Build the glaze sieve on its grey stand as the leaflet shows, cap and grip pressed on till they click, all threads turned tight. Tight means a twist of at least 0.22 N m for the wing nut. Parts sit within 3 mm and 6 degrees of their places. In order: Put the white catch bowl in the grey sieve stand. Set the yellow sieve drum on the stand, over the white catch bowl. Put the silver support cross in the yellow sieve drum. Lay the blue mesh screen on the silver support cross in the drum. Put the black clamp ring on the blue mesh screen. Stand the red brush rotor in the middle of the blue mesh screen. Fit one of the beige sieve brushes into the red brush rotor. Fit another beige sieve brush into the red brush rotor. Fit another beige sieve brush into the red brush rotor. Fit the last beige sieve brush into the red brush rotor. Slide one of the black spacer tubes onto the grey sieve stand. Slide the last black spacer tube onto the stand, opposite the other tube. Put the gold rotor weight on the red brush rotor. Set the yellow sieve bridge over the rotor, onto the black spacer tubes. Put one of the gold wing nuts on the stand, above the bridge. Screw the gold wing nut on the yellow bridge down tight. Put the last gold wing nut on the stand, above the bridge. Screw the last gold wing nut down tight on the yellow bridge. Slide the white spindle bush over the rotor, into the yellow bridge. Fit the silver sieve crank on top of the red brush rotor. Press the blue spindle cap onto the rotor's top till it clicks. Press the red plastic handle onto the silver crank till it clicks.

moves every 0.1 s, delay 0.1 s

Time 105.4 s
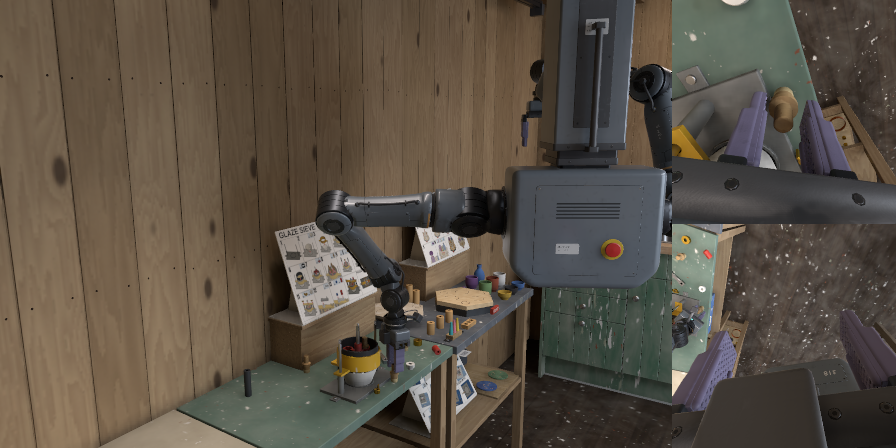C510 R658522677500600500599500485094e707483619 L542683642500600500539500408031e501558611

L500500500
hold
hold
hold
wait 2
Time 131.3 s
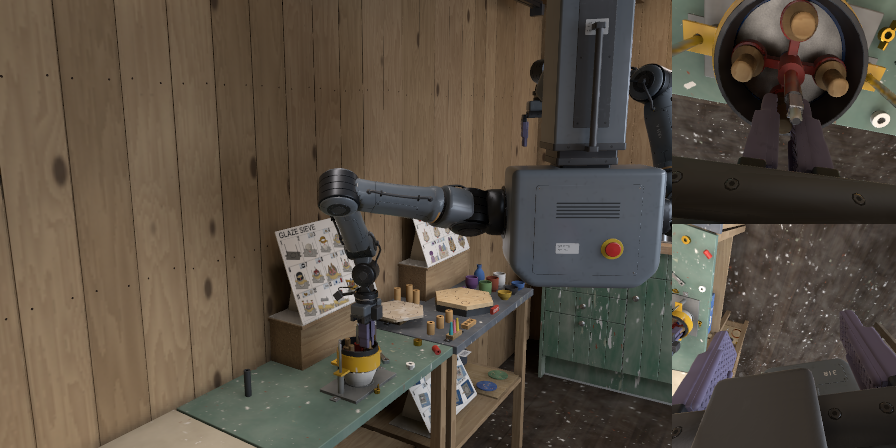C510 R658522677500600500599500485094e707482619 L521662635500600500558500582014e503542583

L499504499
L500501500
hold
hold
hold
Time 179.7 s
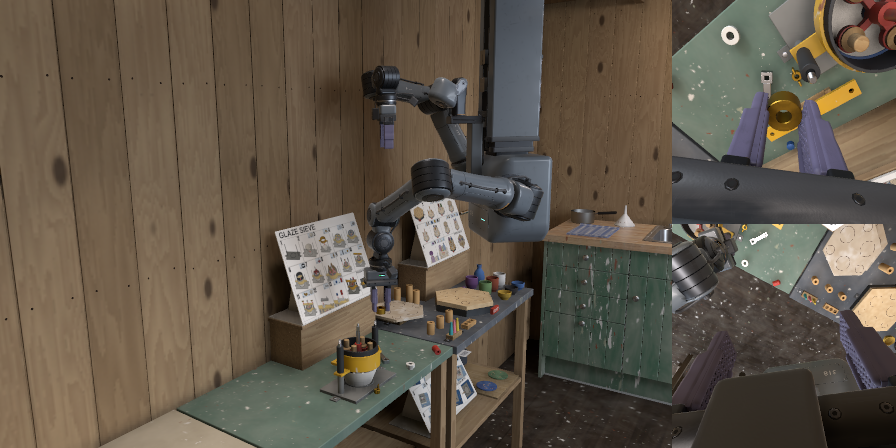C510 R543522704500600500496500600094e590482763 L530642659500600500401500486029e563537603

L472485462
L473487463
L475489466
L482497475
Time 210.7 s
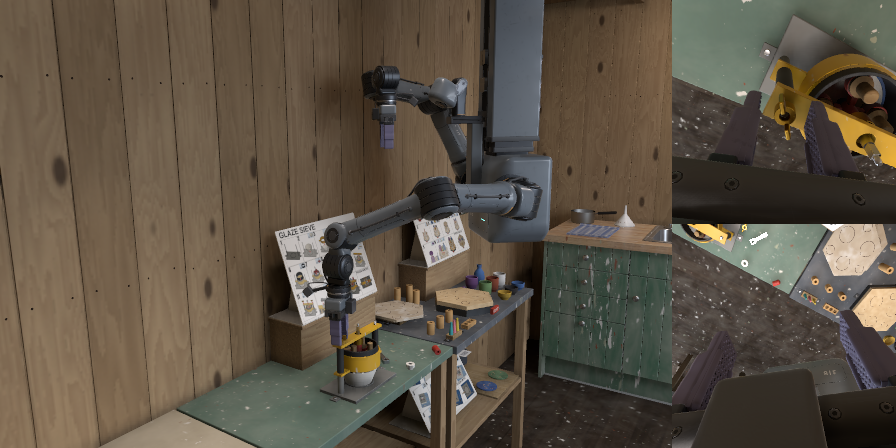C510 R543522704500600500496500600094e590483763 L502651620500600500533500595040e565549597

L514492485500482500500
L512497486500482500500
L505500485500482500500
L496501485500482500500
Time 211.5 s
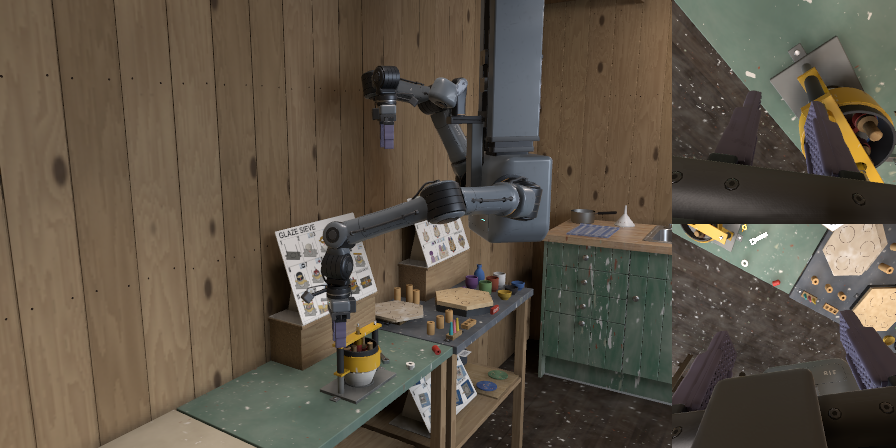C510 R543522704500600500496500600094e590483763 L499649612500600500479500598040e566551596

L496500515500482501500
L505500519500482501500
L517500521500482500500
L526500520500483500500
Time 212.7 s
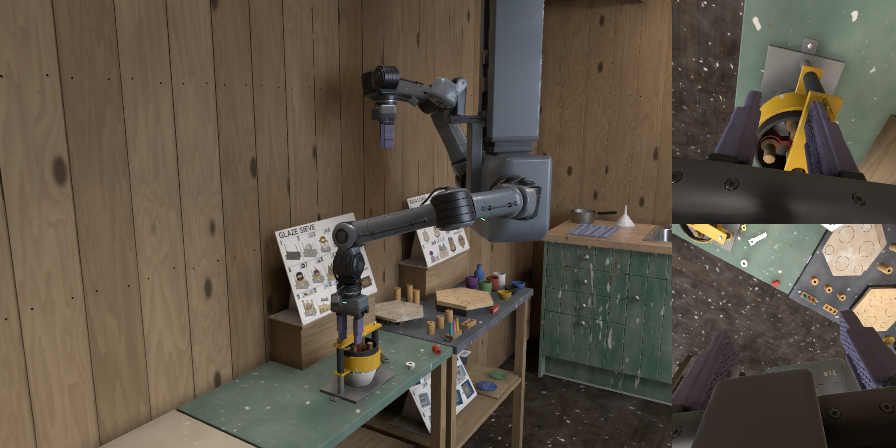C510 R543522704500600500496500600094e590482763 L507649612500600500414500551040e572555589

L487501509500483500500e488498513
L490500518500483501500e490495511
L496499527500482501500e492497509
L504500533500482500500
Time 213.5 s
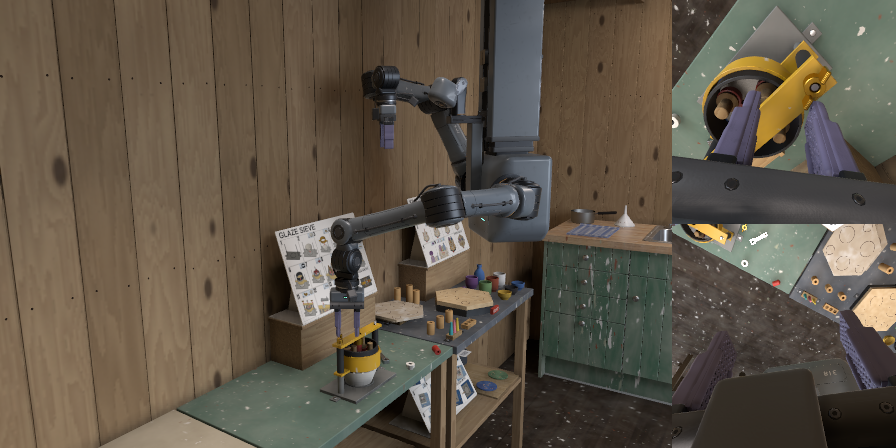C510 R543522704500600500496500600094e590482763 L509649627499600500400499499040e568553593

L513501484500482500500
L508501477500482499500
L500500477500482499500
L492500484500482500500
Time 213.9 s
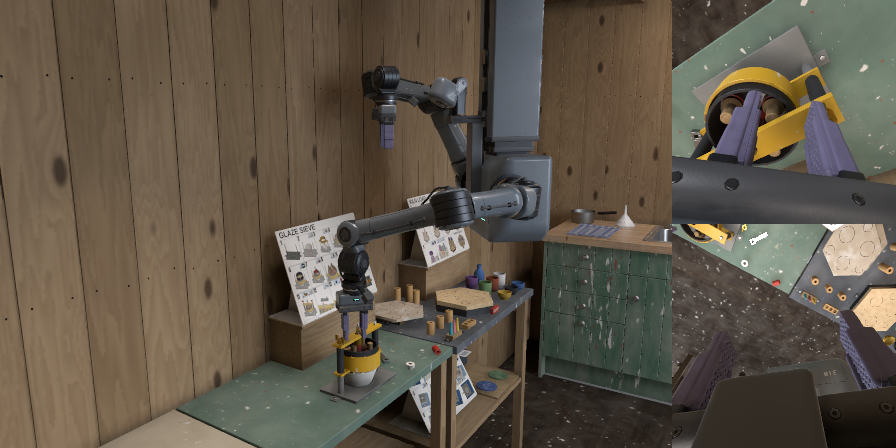C510 R543522704500600500496500600094e590482763 L512649619500600500404500472040e572555588

L486500495500482500500
L481500504500482500500
L478499517500483500500e481496520
L479500526500483500500e479494524
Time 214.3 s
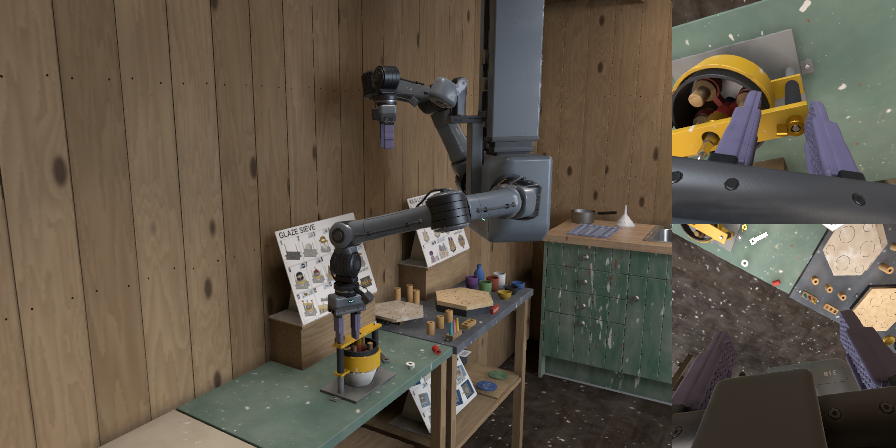C510 R543522704500600500496500600094e590482763 L505650621501600499415500447040e567555594

L484499529501483501500e485498518
L496500523500483501500e493502509
L506500515500483501500e500499500
L513500510501483500500e505496494
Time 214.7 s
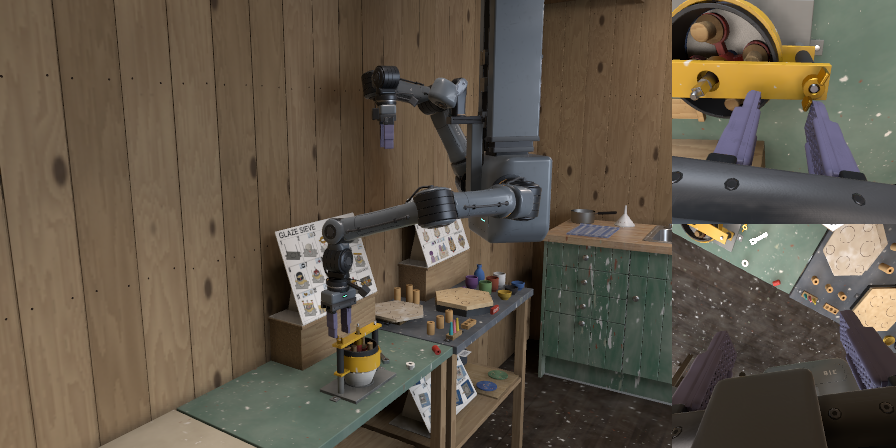C510 R543522704500600500496500600094e590482763 L502649630499600499432499426040e563555599

L520501499501482500500e511497487
L522501490500482500500
L517501484500482499500
L506501484501483499500
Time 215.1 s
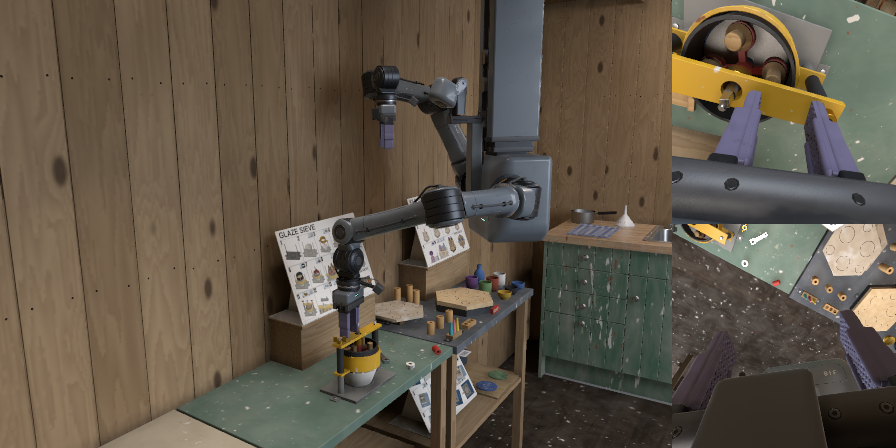C510 R543522704500600500496500600094e590482763 L510650627499600500455499411040e569554592

L493500486500483500500
L484500488500482500500
L475500494500482500500e485499519
Re499501501 L470501501500483500500e480496525
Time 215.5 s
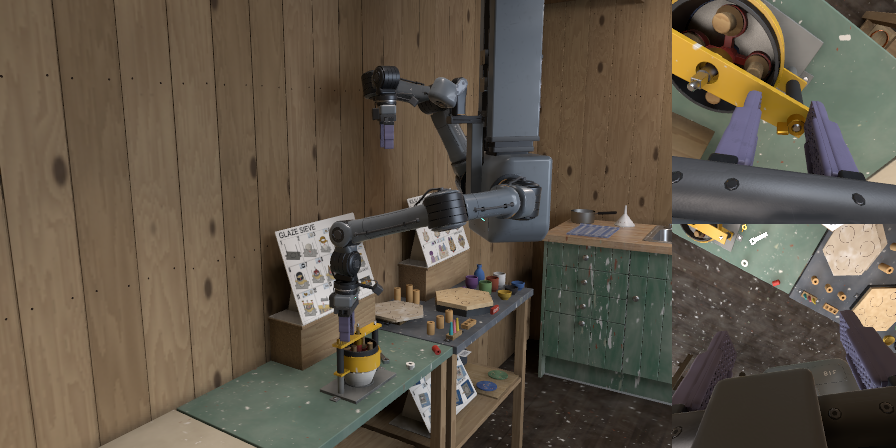C510 R543522704500600500496500600094e590482763 L504650623500600500481500402040e566555595

L483504499500490501500e490498514
L504508492
L509506492
hold
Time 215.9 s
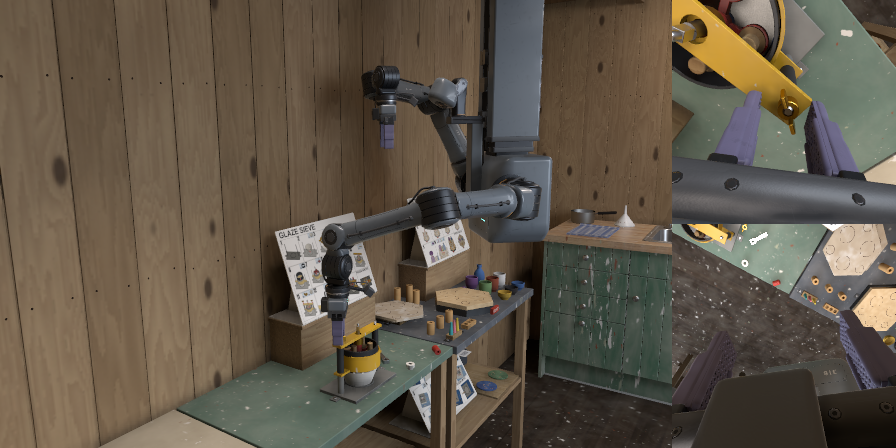C510 R543522704500600500496500600094e590483763 L502652621500600500490500401040e565555596

hold
hold
L500500500499500500460
hold
hold
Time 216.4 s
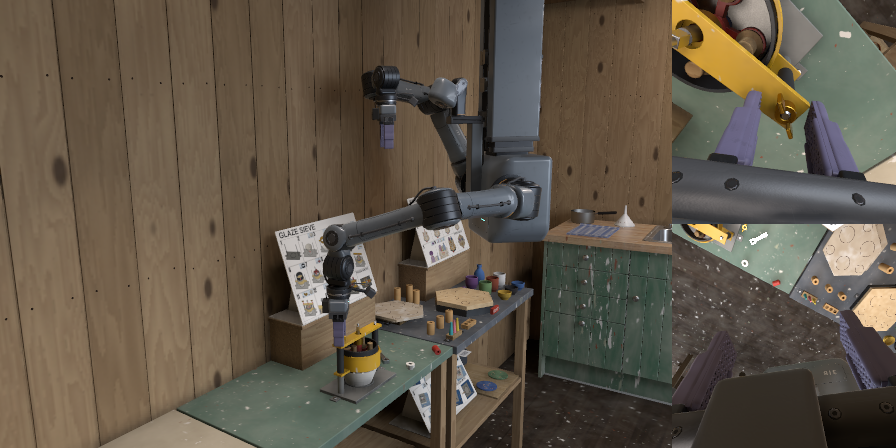C510 R543522704500600500496500600094e590483763 L502652622500600500490500401040e565555596

hold
hold
hold
L500500501501503500500
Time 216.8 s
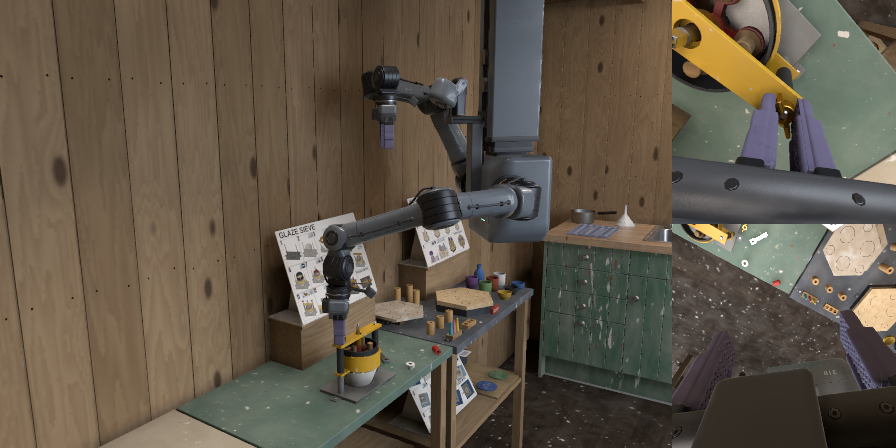C510 R543522704500600500496500600094e590483763 L502652621499600499490499401016e565555596

L500500501501521500500
L500500501500540500500
L500500501500547500500
L500500501500549500500e497490505
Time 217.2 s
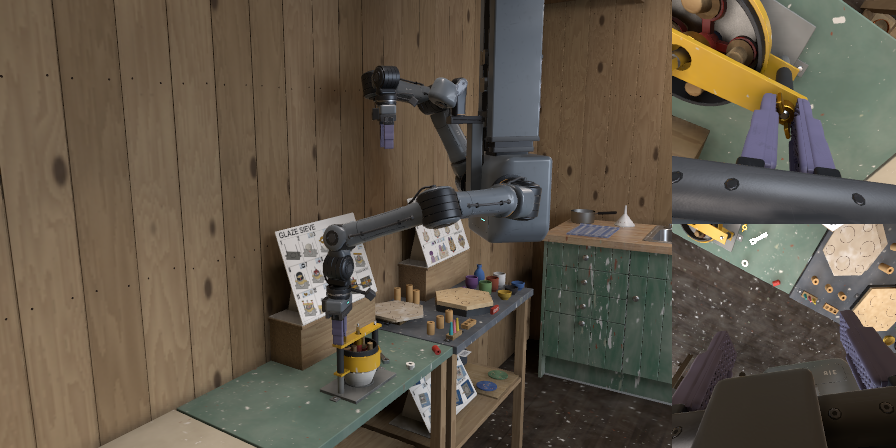C510 R543522704500600500496500600094e590483763 L502652621500600500451500413016e565553597

L500500501500549500500
L500500501500549500500
L500500501500549500500e499496502
L500500501499549500500e500500500
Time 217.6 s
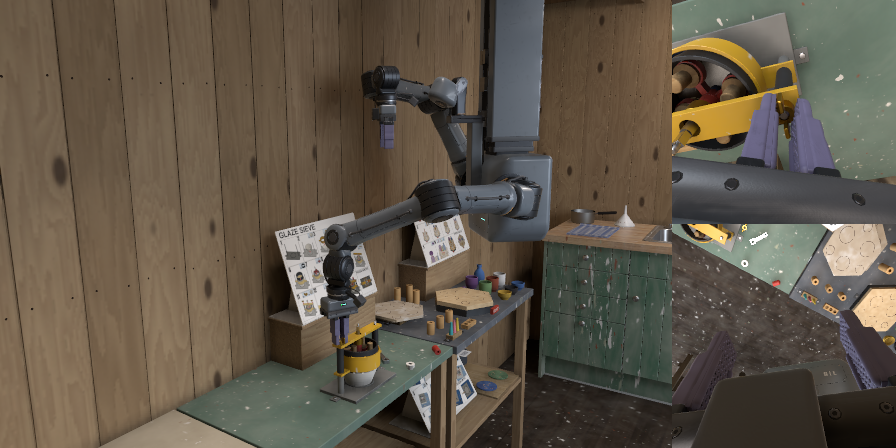C510 R543522704500600500496500600094e590482763 L502652621500600500405500469016e564550598

L500500501499546500500
L500500501500542500500e500500500
L500500501500538500500e501504498
L500500501500533500500
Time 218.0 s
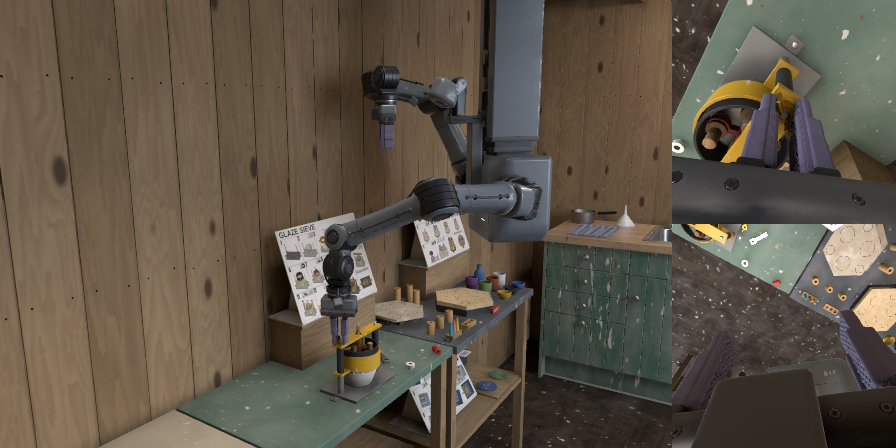C510 R543522704500600500496500600094e590483763 L502652621500600500406500535016e564550598

L500500501500528500500
L500500501500524500500e500500500
L500500501500518500500
L500500501500514500500
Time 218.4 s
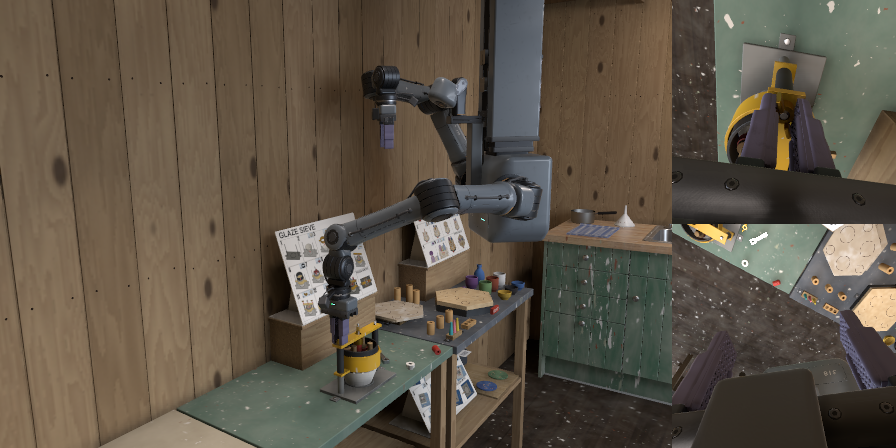C510 R543522704500600500496500600094e590483763 L502652621500600500426500567016e564550598

hold
hold
hold
L500500501500503500514
hold
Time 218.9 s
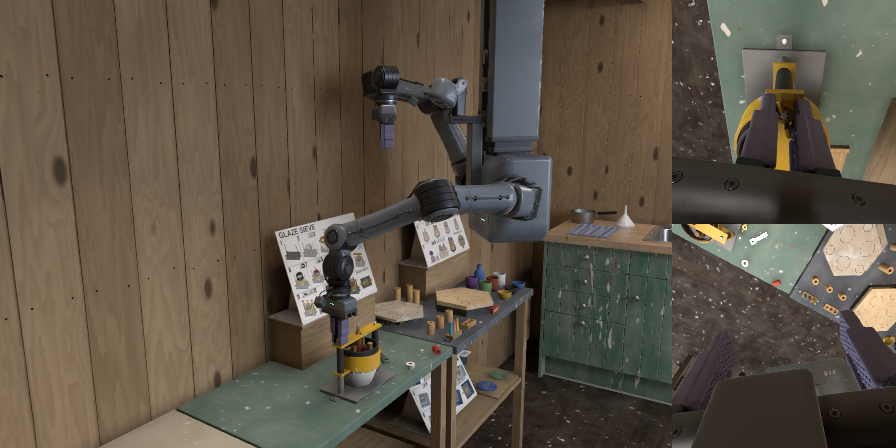C510 R543522704500600500496500600094e590483763 L502652621500600500431500572016e564550598

hold
hold
hold
hold
hold
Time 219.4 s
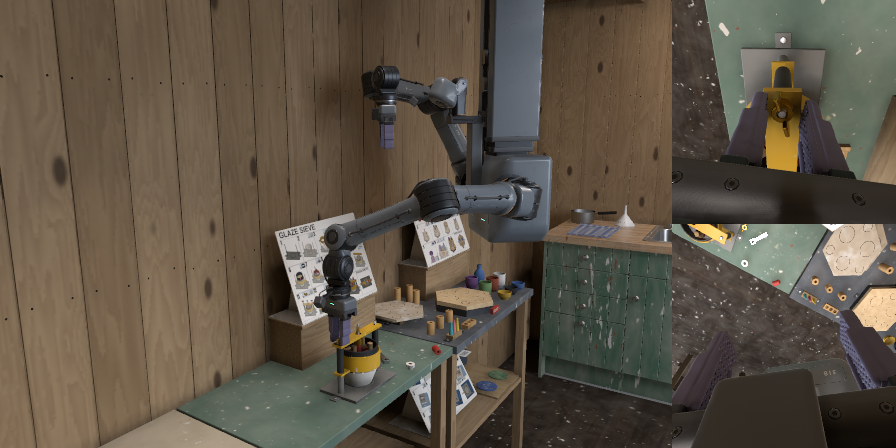C510 R543522704500600500496500600094e590483763 L502652622500600500432500573030e564550599

hold
hold
hold
L500491499
L500481501500499500487
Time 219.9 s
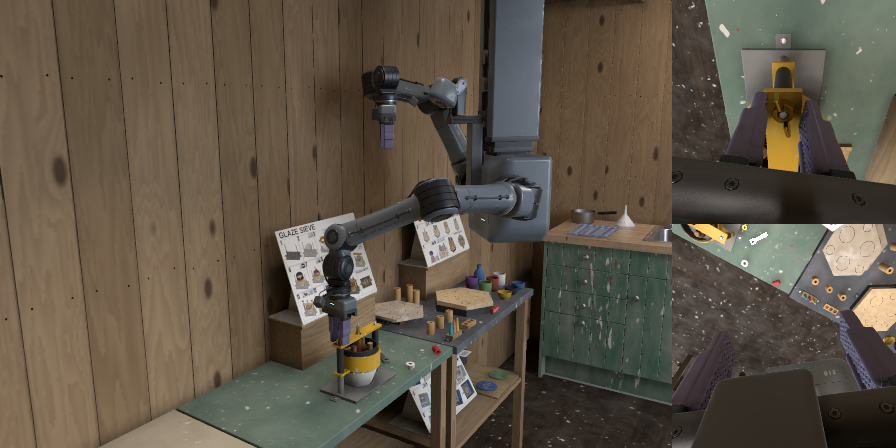C510 R543522704500600500496500600094e590483763 L502652621500600500433500574030e564550599

L501474506500495500500
L504474512500490500500
L505482517499485500500
L507493519499483499500
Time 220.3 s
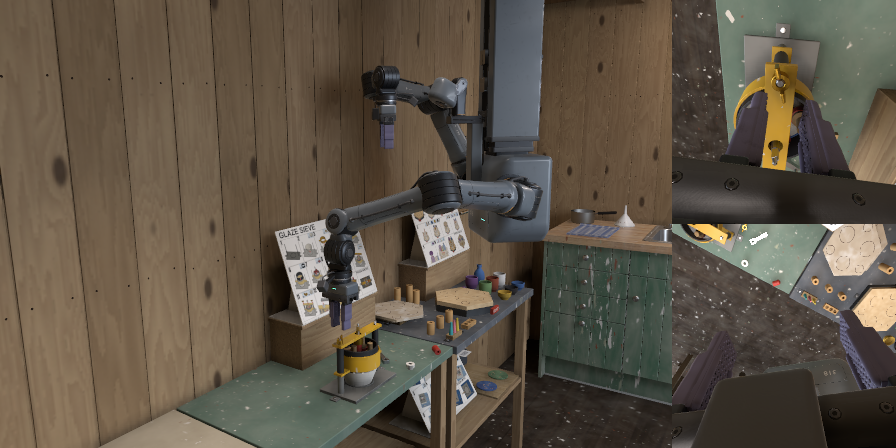C510 R543522704500600500496500600094e590483763 L503641626500600499422500563020e566545597

L507498521500482499500
L506499520499482499500
L506499520499482499500
L507499520499482499500e495499507
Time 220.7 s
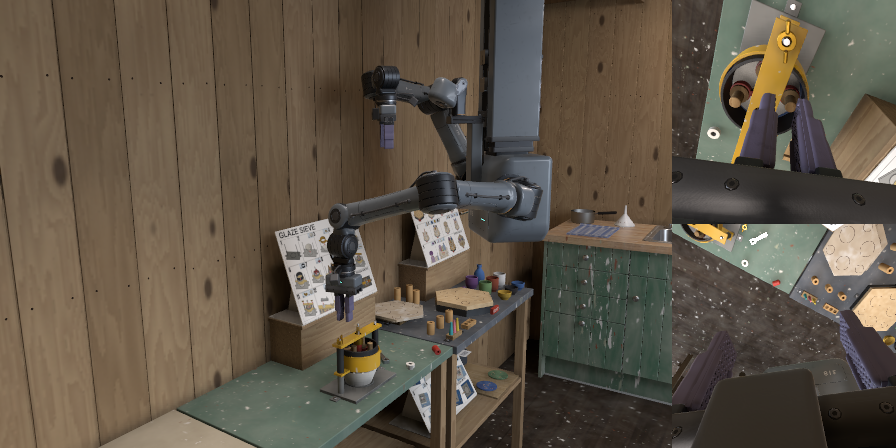C510 R543522704500600500496500600094e590483763 L506640635501600498408502539017e564546600

L507500520499482499500e494494510
L506500521499483499500e494495510
L507502520499482499500e494500509
L507503520499482500500e495500508
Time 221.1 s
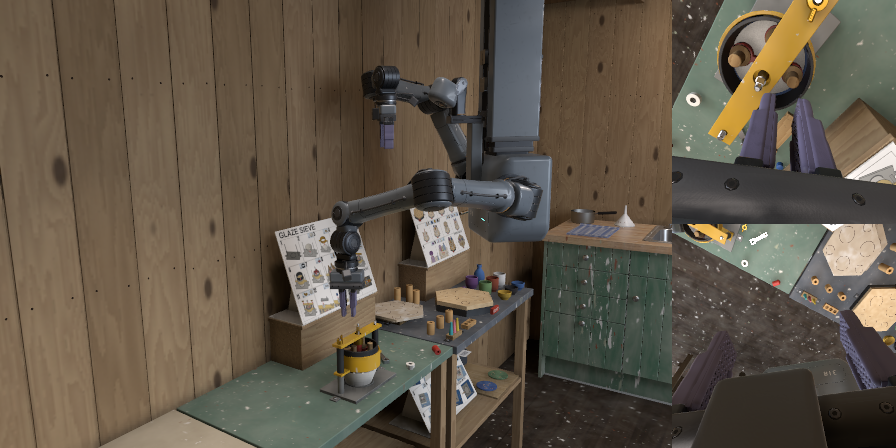C510 R543522704500600500496500600094e590482763 L510640644503600497401503513017e561545604

L506505520499482500500e494499510
L506507520499482499500e493502511
L506509520498482499500e492505512
L507510520498483500500e493505511
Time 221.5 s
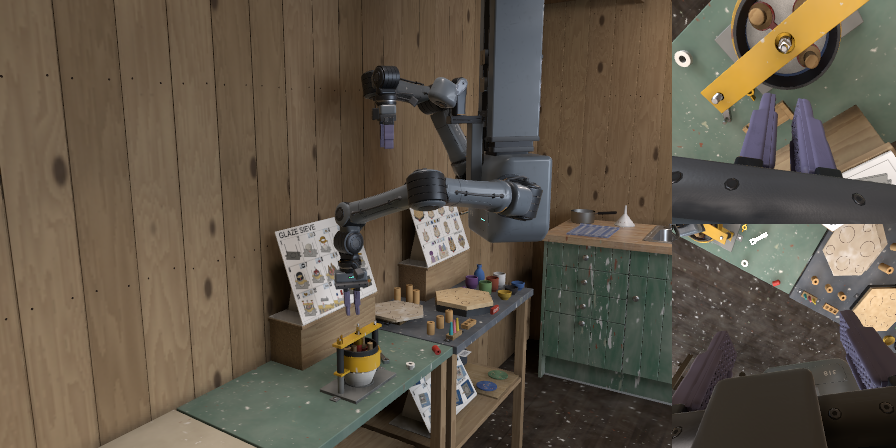C510 R543522704500600500496500600094e590483763 L513643653505600496401504485017e558546609

L506510520499483500500e493504512
L507512520499482500500e493503513
L506518520498482500500e492508514
L507526520498482500500e491517516
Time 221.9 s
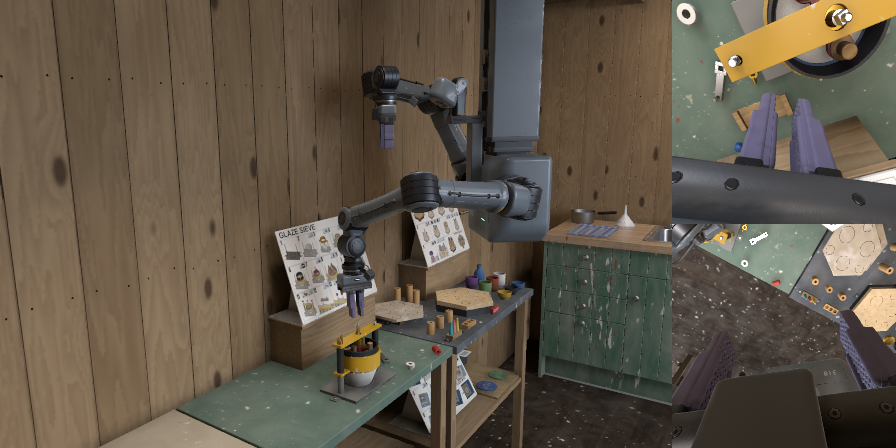C510 R543522704500600500496500600094e590482763 L516649661506600494409503459017e555548615

L506536520498482500500e490524517
L506543519498483500500
L506546519499484500500
L506545518499485501500
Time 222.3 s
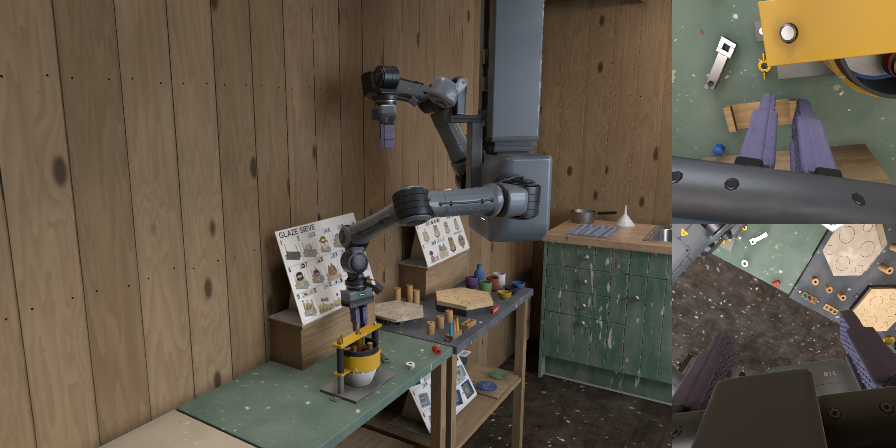C510 R543522704500600500496500600094e590482763 L519667670508600493423502436017e551561624

L504535514499488501500
L502524509499492501500
L501512504499496501500
L501503501500498500500
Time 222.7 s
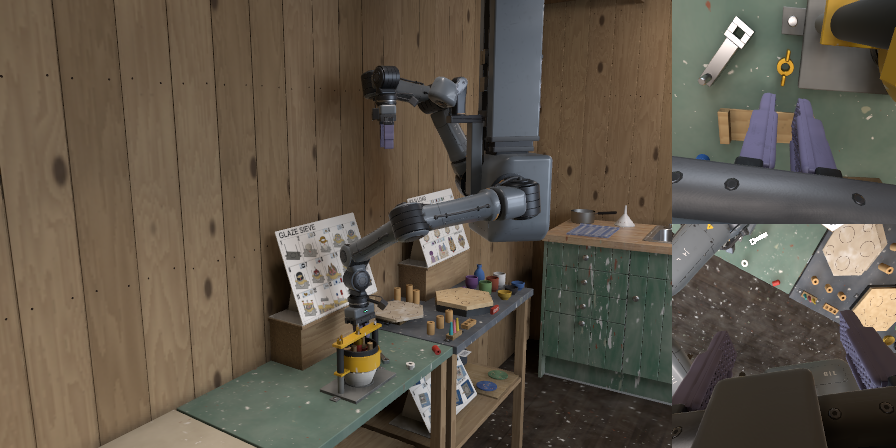C510 R543522704500600500496500600094e590482763 L520679674507599493432500426017e551570629

hold
hold
L500490500500502500500
L500480500500504500533
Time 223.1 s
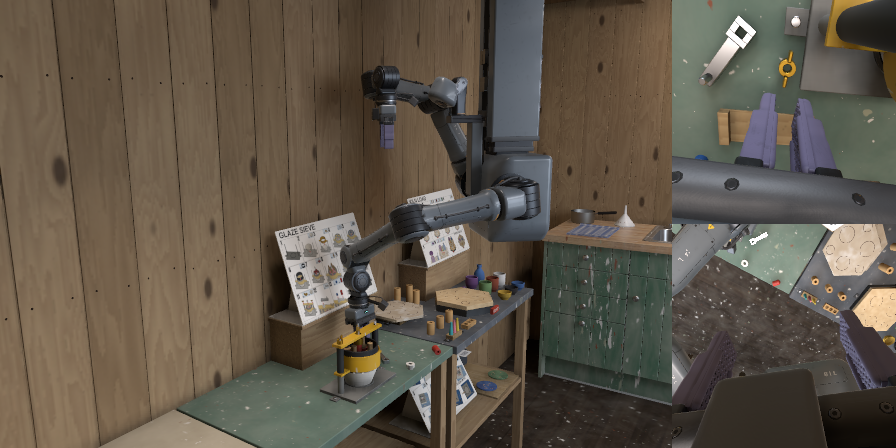C510 R543522704500600500496500600094e590482763 L520677675507599493432500427017e551569628

L499480499500510500500e499482497
L501485500500515500500
L502488500500518500500
L501490500500518499500
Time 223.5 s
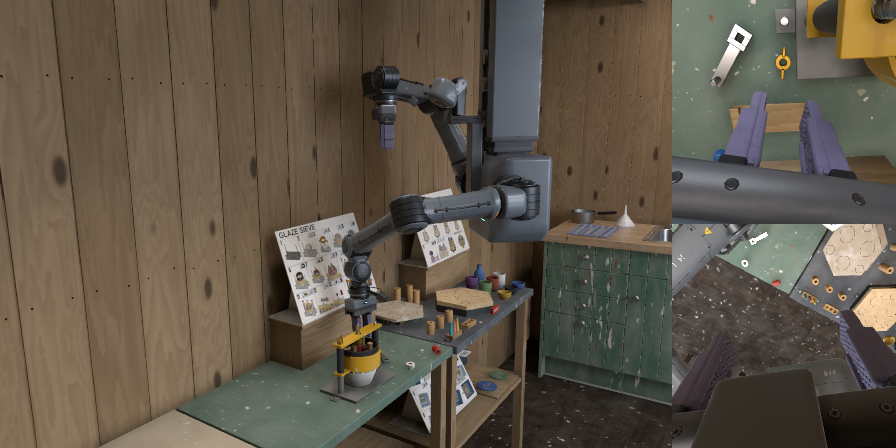C510 R543522704500600500496500600094e590482763 L521670674506600492419500442045e551562627

L501490500500519499500
L502490500500519500500
L501491499500518500500
L501491500499518499500
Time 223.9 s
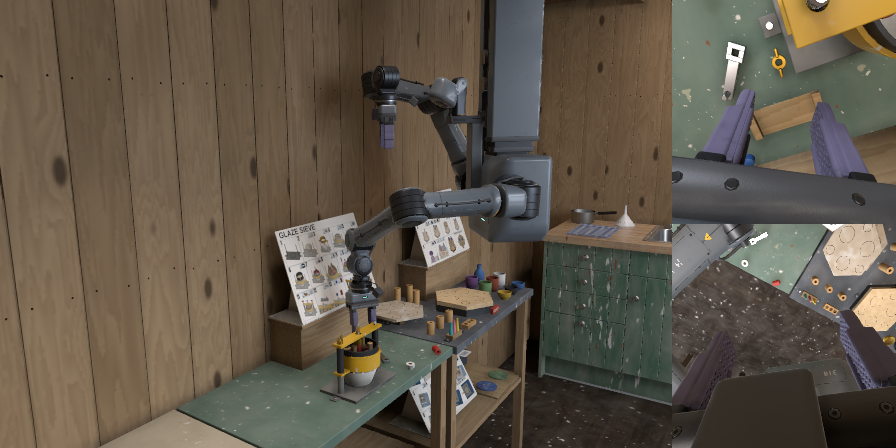C510 R543522704500600500496500600094e590482763 L521665674504599491405500467050e550558627

L501491501499519499500e499486504
L501490500500519500500
L501490499500518500500
L501491500499518499500
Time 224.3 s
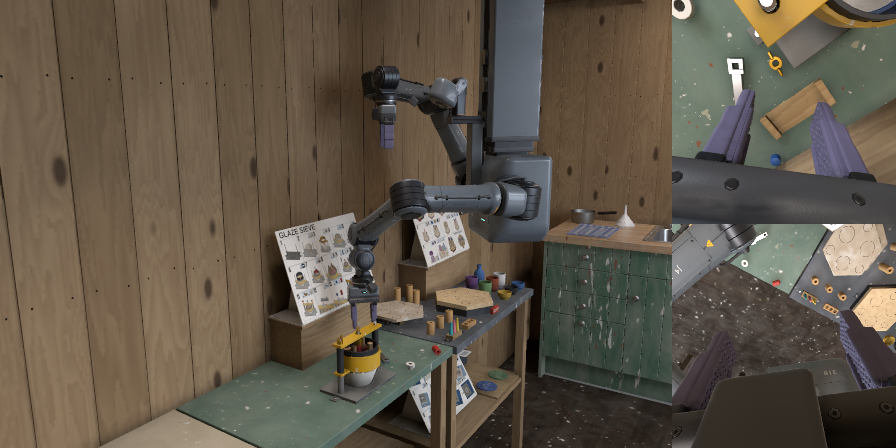C510 R543522704500600500496500600094e590483763 L522661674501599489400501496050e551552628

L501491500499518499500
L502491500499518499500
L501490499499518499500
L501490500499519499500
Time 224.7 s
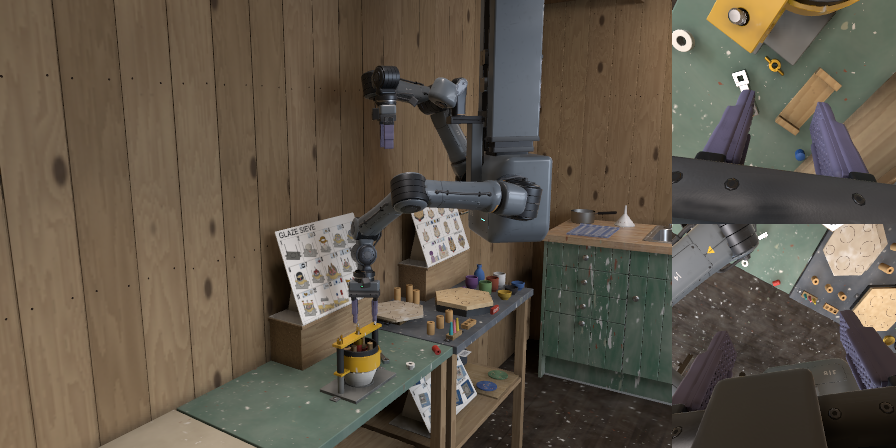C510 R543522704500600500496500600094e590483763 L522657674499599487403502524050e551548628

L501490500499519499500e501486504
L501491500498518499500
L501491500498518499500
L501491501499518498500
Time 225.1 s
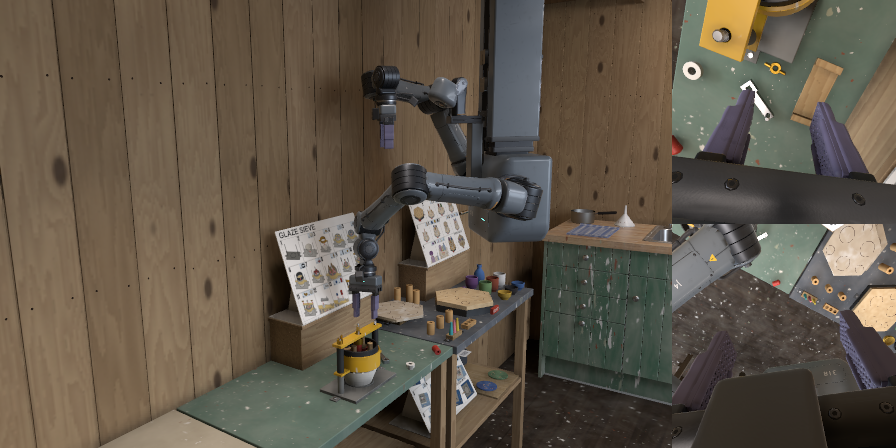C510 R543522704500600500496500600094e590482763 L523653674497599485414505550050e551542630

L501491500499518498500
L501492500498519499500
L501494500498519499500
L501496500498518498500
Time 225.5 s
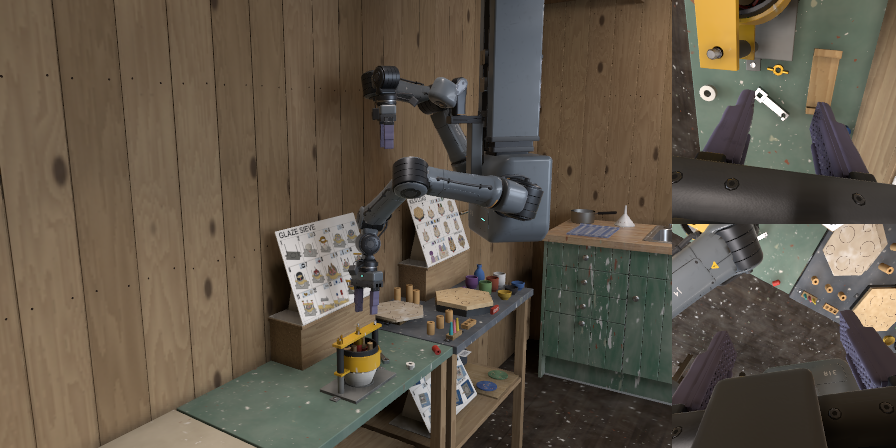C510 R543522704500600500496500600094e590482763 L523649674495599484432508573050e552538631

L501499500498518498500e501492506
L501500500498518498500
L501500500498518498500
L501500500498518498500
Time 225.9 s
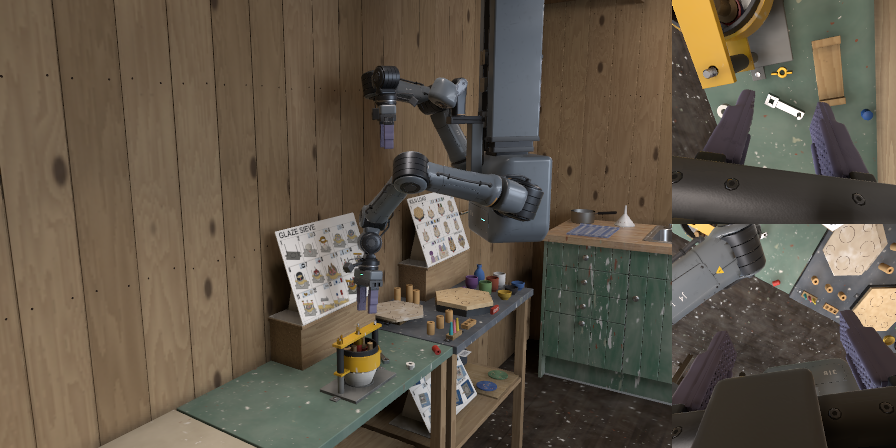C510 R543522704500600500496500600094e590483763 L523649674493598483455512588050e552535633

L501500500498518498500
L501501500498518498500e499501502
L501501500497518498500e499503499
L501500500497518498500
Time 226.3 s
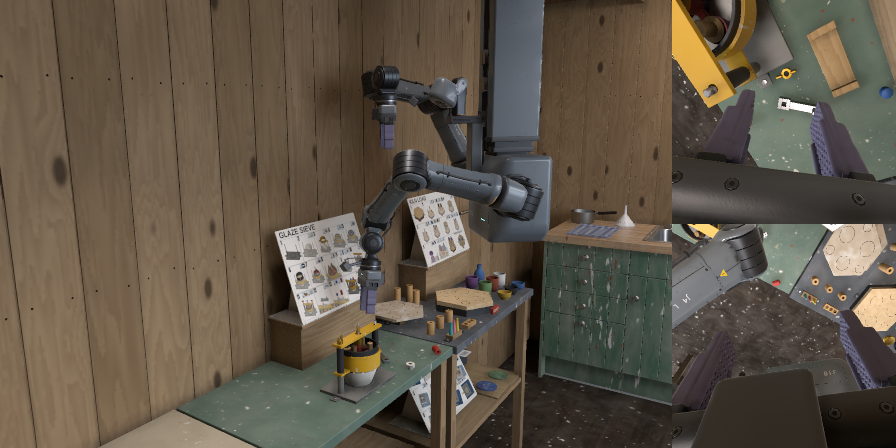C510 R543522704500600500496500600094e590482763 L524649674491598481482517597050e552535634

L501500500497518498500
L501500500497518498500
L501501499497518498500
L501502500497518498500e499503500
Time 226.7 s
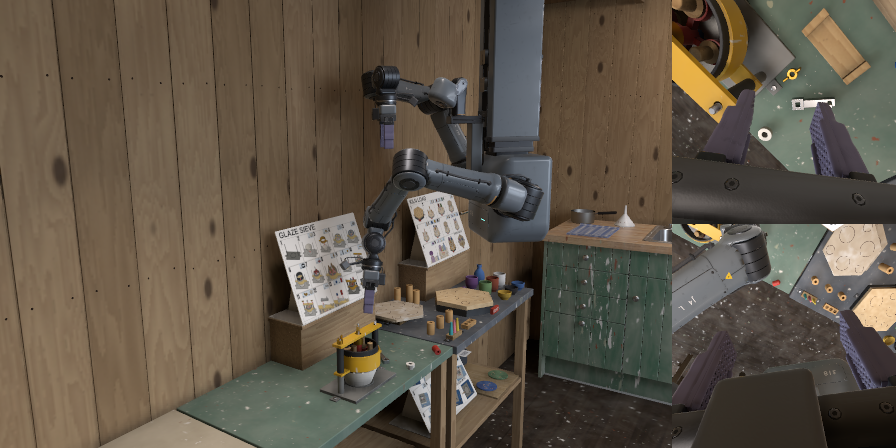C510 R543522704500600500496500600094e590483763 L524649674489597479510522597050e552534636

L501504500497518497500e498508496
L502506500497518497500
L501507500497518498500
L501509500497518497500e498508502
